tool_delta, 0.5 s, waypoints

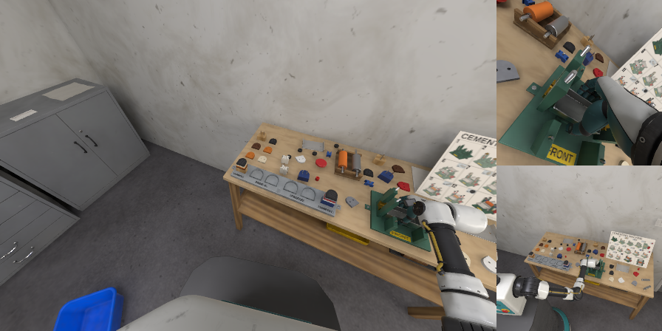R 618 647 295, -2 100 1, 43 0 90, 70, tips 15 4 125, 21 89 126, 4 89 125, -12 88 122, -27 88 109. Base. Camera 687, -1 76 65, 100 1 0

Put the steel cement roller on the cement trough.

R502500459500500500496t500502500i500498500m500499500r500500500l500502500 B500500500
